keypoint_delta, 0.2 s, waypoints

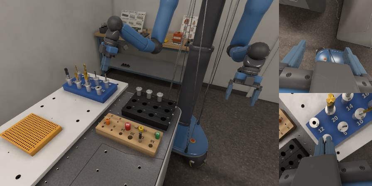R -183 369 719, -30 92 -23, -61 0 79, 7. L 474 436 541, -16 93 -34, -91 0 42, 94. Base. Camera 1449, 1 60 80, 100 -1 0

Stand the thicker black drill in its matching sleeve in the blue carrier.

R500500500496501505504501495 L500500499 B501500499
